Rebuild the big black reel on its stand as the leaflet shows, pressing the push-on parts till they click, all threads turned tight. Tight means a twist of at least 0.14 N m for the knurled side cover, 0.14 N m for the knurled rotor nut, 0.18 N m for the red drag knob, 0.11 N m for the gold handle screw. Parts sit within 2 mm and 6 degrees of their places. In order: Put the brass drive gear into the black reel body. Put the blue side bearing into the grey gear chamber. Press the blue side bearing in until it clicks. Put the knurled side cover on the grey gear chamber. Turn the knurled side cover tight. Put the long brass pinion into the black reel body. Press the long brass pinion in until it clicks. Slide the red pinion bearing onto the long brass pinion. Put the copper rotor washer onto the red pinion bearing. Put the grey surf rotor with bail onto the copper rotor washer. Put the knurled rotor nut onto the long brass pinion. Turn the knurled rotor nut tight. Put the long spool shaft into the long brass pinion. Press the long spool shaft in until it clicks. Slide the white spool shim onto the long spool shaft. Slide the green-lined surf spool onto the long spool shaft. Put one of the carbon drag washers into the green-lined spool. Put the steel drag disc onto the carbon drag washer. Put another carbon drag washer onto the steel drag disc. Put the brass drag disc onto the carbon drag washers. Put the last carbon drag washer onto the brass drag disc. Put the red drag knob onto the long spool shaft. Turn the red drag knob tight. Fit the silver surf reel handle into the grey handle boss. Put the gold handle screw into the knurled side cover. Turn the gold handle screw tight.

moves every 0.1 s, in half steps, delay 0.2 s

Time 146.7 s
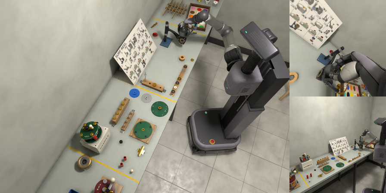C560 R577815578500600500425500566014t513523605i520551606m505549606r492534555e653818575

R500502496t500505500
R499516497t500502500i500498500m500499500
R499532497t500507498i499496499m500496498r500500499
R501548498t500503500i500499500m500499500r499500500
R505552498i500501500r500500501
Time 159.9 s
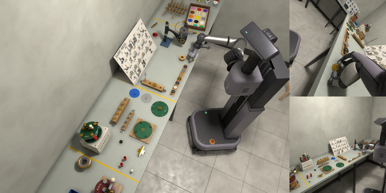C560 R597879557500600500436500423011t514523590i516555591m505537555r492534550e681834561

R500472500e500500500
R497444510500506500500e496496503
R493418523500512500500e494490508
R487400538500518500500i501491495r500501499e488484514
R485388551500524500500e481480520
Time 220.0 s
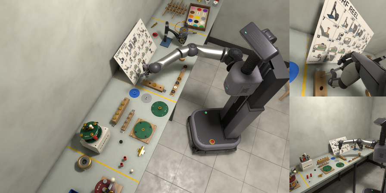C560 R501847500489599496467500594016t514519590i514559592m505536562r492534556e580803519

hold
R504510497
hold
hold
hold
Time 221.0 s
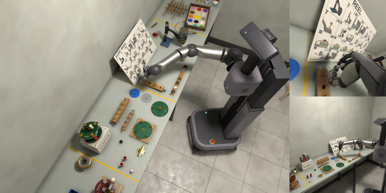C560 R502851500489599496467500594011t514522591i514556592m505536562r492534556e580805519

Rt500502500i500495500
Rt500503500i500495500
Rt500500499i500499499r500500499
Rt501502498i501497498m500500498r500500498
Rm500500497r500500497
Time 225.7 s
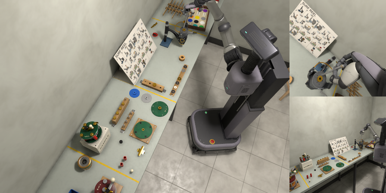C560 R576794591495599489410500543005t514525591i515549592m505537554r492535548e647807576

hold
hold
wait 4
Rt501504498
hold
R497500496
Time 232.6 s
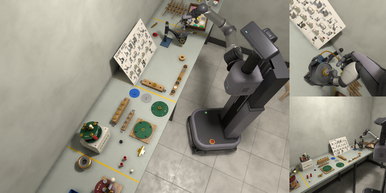C560 R576817592500600500409500542005t514526591i515551592m505536562r492534555e658815574

Rt500503500i500495500
Rt500504500i501495500
Rt500504500
Rt500504500i500497499
Rt500504499
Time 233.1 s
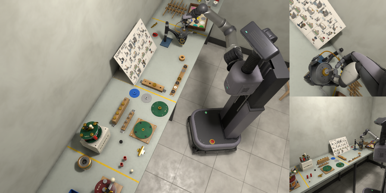C560 R576817592500600500409500542000t514530591i516544592m505536562r492534555e658815574

Rt500505499
Rt500505500
Rt501502499i501497498m500500499r500500499
Rm500500498r500500498
Rt501502498m500500497r500500497
R499504497
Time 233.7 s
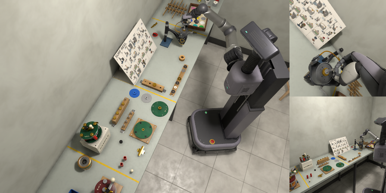C560 R576817592500600500409500542000t514534591i516543592m505536562r492534555e658815574

R499514497m500500498r500500498
R499524497t500502499m500500498r500501498
R501530498
R501532498
R500536500t501509496i501491495
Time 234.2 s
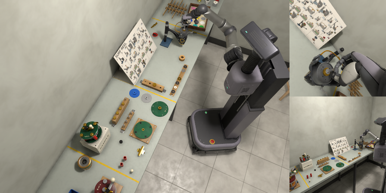C560 R576818592500600500409500542000t515534590i517542591m505537558r492534552e659816574

R497538501t503515492i503486491m500500499
Rt504518490i503483489m500500498r500501498
Rm500500497
hold
Rt501499503i499500503m500500507r500498506
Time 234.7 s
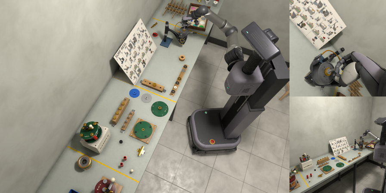C560 R576819592498600500409498542000t513534588i517542589m505537557r492535550e660817574

Rt501501503
R498532504t501493503i498509503m500500504r500499505
R498516504t501491503i498510503m500500502r500500502
R499496502t502490504i499509503m500500501
R496462494t501481505i497517504
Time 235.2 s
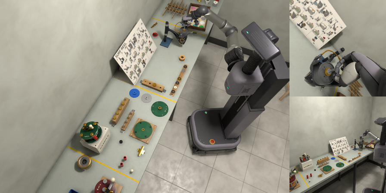C560 R576819592498600500409498542000t513534587i516543588m505536561r492534555e660817574

R496438478t501480504i498516502
R490452441t500485502i499510501
R485494405499500502500t499497500i499503500
R478538384496502503500t499502500
R478560376t499504499
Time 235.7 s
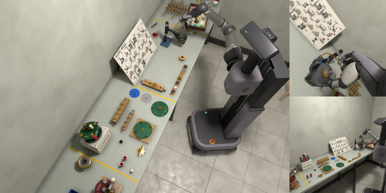C560 R576813589500600500409500542022t515514591i514562592m505536562r492534555e657814575

R477568374495502502500i500499500
R479570373495500502500
R479572373
R478572375495500502500
R478572375
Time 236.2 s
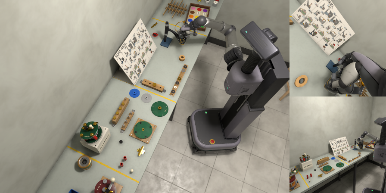C560 R571824566499600498410500544019t514517590i514562592m505536562r492534555e658815575

R477572374495500502500
R477572374
R477572374495500502500
R478570375
R478570375495500502500
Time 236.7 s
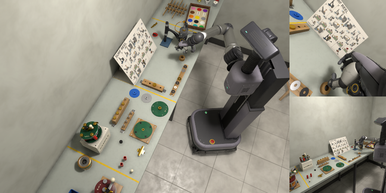C560 R567838541498600495410500544019t514517590i514561592m505536562r492534555e650811576

R478570375496502503500e373468476
R478572375496502504500
R479572373
R478570375495500502500
R480568380495500502500
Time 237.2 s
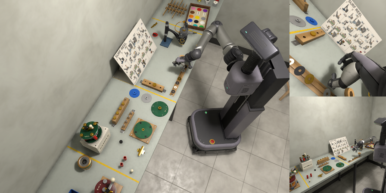C560 R563853516496600493410500544019t514517590i514561592m505536562r492534555e627803572

R483566388495500502500e387514422
R487558415
R491548442
R497530471
hold
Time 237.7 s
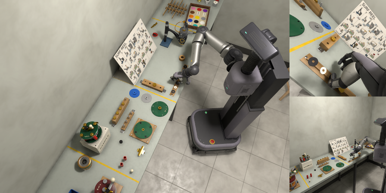C560 R559867493495599490410500544019t514517590i514561592m505536562r492534555e601803557

hold
hold
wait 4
R501510498
R501520498
R501530498
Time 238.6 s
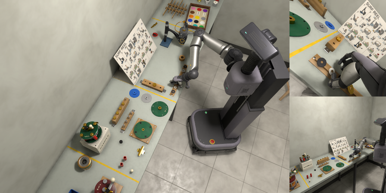C560 R558870489495599489410500544019t514517590i514561592m505536562r492534555e598805554

R501530498
R501522498
hold
hold
hold
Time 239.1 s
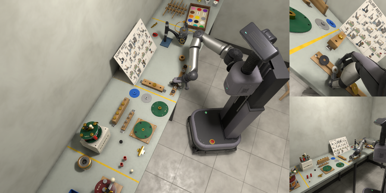C560 R558875489495599489410500544019t514517590i514561592m505536562r492534555e597807553

Rt501503500i501496500
Rt501504500i501495500
Ri501495500
Rt500503500i500495500
Rt500502500i500495500
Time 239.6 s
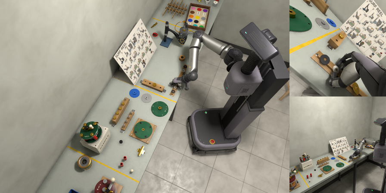C560 R558876489495599489410500544014t514520590i514558592m505536562r492534555e597807553

Rt500502500i500495500
Rt500503500i501495500
Rt500501500i500499500
Rt500502499i500498498
Rt501504498i501495497m500500498r500500498
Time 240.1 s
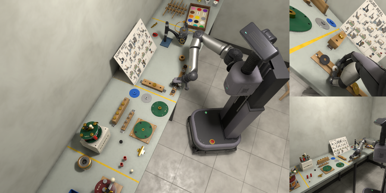C560 R558876489495599489410500544009t514522591i515552592m505536562r492534555e597807553

Rt500505498i501494497m500500497
Rt500506498i501493497r500500497
Rm500500497
Rm500500497r500500498
Rr500500498
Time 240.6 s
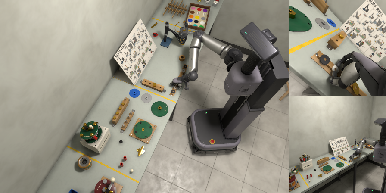C560 R558876489495599489410500544009t514523591i515553592m506536559r492534553e597807553

Rm500500497r500500498
hold
R501492498m500500497r500500498
R501476498
R503456513
R508440538t501506497m500501499r500501498
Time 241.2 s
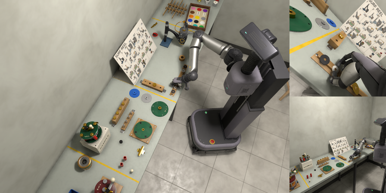C560 R558875489495599489410500544009t514523591i515552592m506536554r492534550e597807553

R513428567
R519424590
R521422605
R521422609r499501499
R521420609
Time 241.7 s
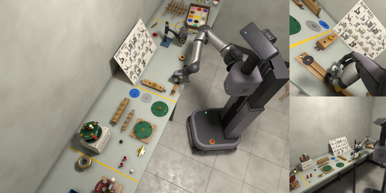C560 R560863500495599489410500545009t515523591i515552592m506537553r492535547e607802562

R521420609
R523422610500498500500
R523422610e622538521
R522422612e609536511
R522422612
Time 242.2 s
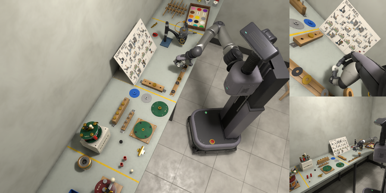C560 R564847523495599489410500544009t515523591i515552592m506537553r491536547e635805574

R522422612
R520422611
R520422611
R520424611
R521426614
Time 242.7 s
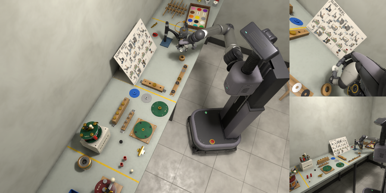C560 R568832546495599489410500544009t515523591i515552592m506537553r491536547e653812575

R522430616
R523436619500498500500
R523444622
R523452622
R523460619
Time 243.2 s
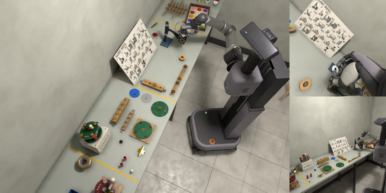C560 R572818569495599488410500543009t515523591i515552592m506537553r491536547e658815575

R519472599
R513492572
R507504539503500499500
R503506517
hold
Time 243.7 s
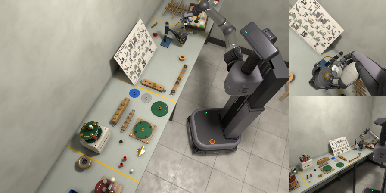C560 R576812590495599488410500543009t515523591i515552592m506537553r491536547e657814575

R500500500
hold
hold
Rt499506496i501494498r500501500
hold
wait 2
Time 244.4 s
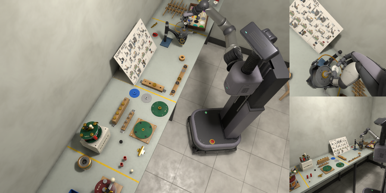C560 R576812592495599489410500543009t515523591i515553592m506537553r491536547e657815575

R499510497
R500520500
R500528500
R500528500
R500522500
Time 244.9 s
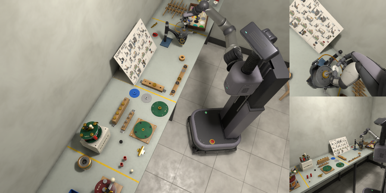C560 R576814592495599489410500543008t514524590i514553593m506537553r491537547e658815575

R498516499
R500512500
hold
R499504497
hold
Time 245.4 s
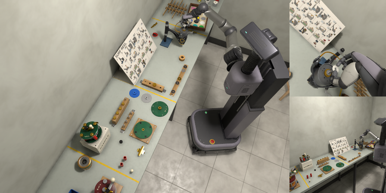C560 R576818592495599489410500543008t514524590i514553593m506537553r491537547e660817574

Rt501504499i502491496
hold
hold
hold
R499510497
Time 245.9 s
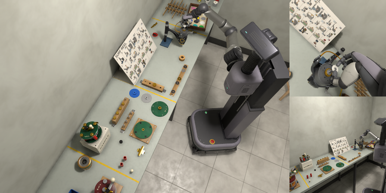C560 R576819592495599489410500543008t514524591i515553593m506537553r491537547e660817574

R499522497
R499534497
R499538497
R499534497
R499528497t501504498i501495497
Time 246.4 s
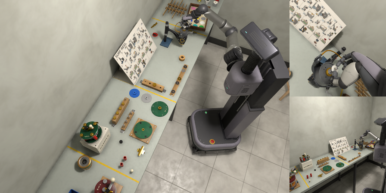C560 R576822592495599489410500543009t514523591i515552593m506537553r491537547e661818574

R499518497t500501499i500498499
Rt500499500i500501500
Rt500497500i500502500
Rt500496500i500504500
Rt499495500i499505500
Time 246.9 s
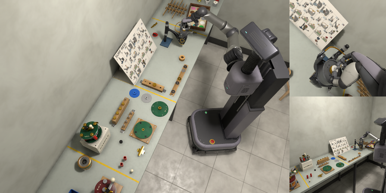C560 R576827592495599489410500543009t514523591i515552593m506537553r491537547e664819573

Ri499507499m500499504r500499504
Rt500499500i499505499m500499506
Rm500499507r500499504
Rm500500505r500499504
Rm500501504r501499504
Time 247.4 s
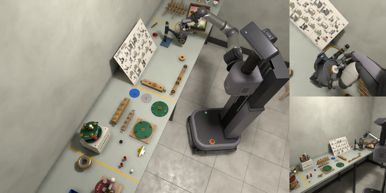C560 R576827592495599489410500543018t513518591i514560592m506536556r491536549e664819573

Rr501499504
R499498497
Ri500499500
hold
hold
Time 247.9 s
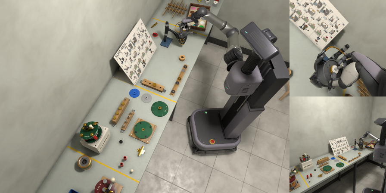C560 R576827592495599489410500543017t514518591i514560592m506537562r492534555e664819573

R499484497
R499466497
R499442497
R499426497
R499426497
R499440497
R501462498
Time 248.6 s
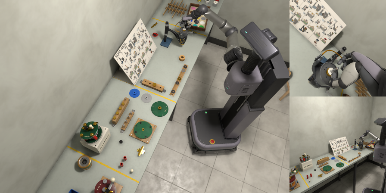C560 R576820592495599489410500543017t514518591i514560592m506537562r492534555e661817574

hold
hold
hold
hold
B501501500
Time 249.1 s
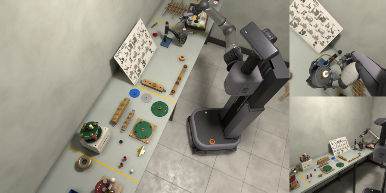C560 R576812592495599489410500543017t514518591i514560592m506537562r492534555e657814575

B503505500
B507510500
B512516500
B516522500
B520527500
B523532500
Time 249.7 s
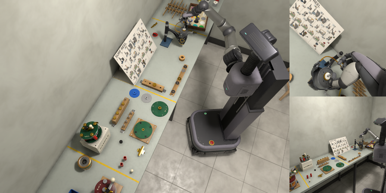C560 R574812589495599489410500543017t514518591i514560592m506537562r492534555e655814571

B526537500
B529541499
R497498496 B533545499
B536549500
B538553500
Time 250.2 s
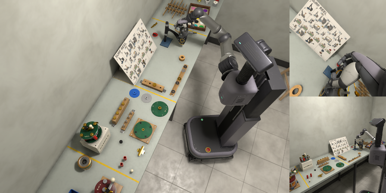C560 R563812571495599489410500543017t514518591i514560592m506537562r492534555e644814553

B540556500
B542558499
B543560499
B544561499
B545563500
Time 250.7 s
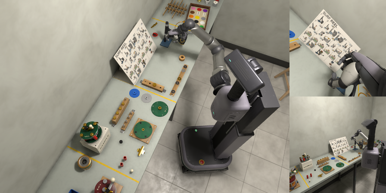C560 R545812543495599489410500543017t514518591i514560592m506537562r492534555e626814525

B545563500
B545563500
B545562500
B545562499
B543560499
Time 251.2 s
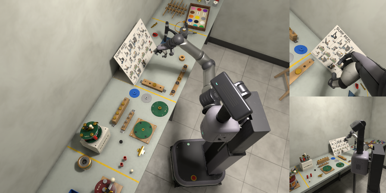C560 R524812509495599489410500543017t514518591i514560592m506537562r492534555e606814492

B542558499
B540555500
B538553500
B535549500
B533546500
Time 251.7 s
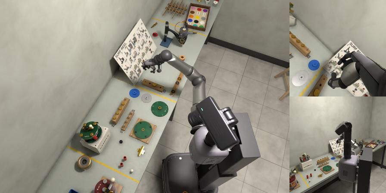C560 R505812478495599489410500543017t514518591i514560592m506537562r492534555e586814460

B530541500
B527537500
B523532499
B519527499
B515522500
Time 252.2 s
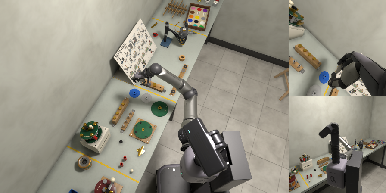C560 R489812454495599489410500543017t514518591i514560592m506537562r492534555e571814437

B512516500
B508511500
hold
hold
hold
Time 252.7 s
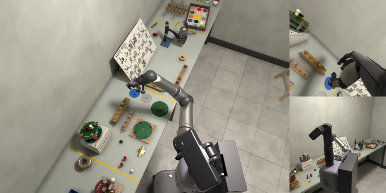C560 R483812443495599489410500543017t514518591i514560592m506537562r492534555e564814426

hold
hold
hold
Rt500499502i500502503m500499502
Rt501493508i500510510m499502515
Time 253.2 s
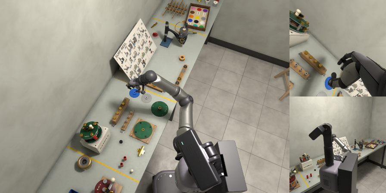C560 R483812443495599489410500543017t514518591i514560592m506537562r492534555e564814425

Rt501482513i501521513m498514532
Rt500475510i503522509m499541539
Rt499479505i505516503m501550528
Rt498488500i505507500m502536511
Rt499495499i503504499m501520500
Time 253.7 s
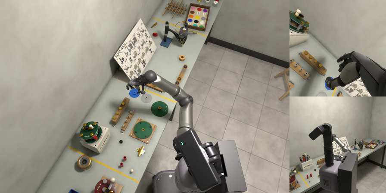C560 R483812443495599489410500543049t514502604i515580605m504549594r492534555e564814425

hold
Rm500504500
hold
hold
hold
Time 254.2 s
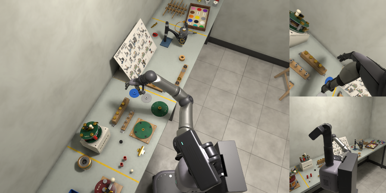C560 R483812443495599489410500543080t513490603i520589604m505589605r492534555e564814425

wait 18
R497498496
R488498483
R474500467501502498500
R452500440503504499500
R433500416504506497500
R417498398504508497500
R411498388504510497500
R407500383503510499500
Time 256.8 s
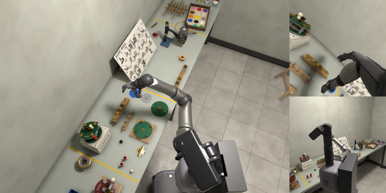C560 R477812436495599490411500545080t513490603i520589604m505589605r492534555e561812426

R407500383503510499500
R408500381503508499500
R408500381504508497500
R408498381505508498500
R407498383505508498500
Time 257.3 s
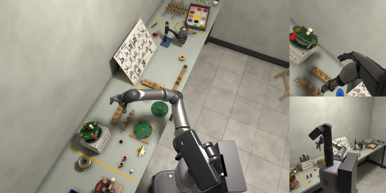C560 R459813414497600492414501551080t513490603i520589604m505589605r492534555e545803426

R408500381504508500500
R407500383503510499500
R408500381503510499500e388464425
R408498381503510499500
R408500381503508499500
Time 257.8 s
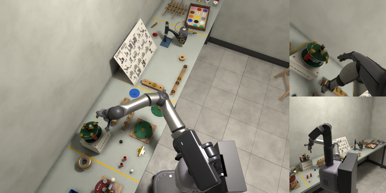C560 R440813390498600496417501556080t513490603i520589604m505589605r492534555e522792417

R408500381504508500500
R409506382504508500500
R410514385504508500500
R416538392503508499500e424508372
R425564404503508499500e436528382
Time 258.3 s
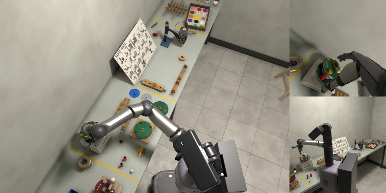C560 R421813367499600498421501561080t513490603i520589604m505589605r492534555e501786396

R444596425503506499500e454548414
R464620448
R480634472
R493642487
R500638496e493560505
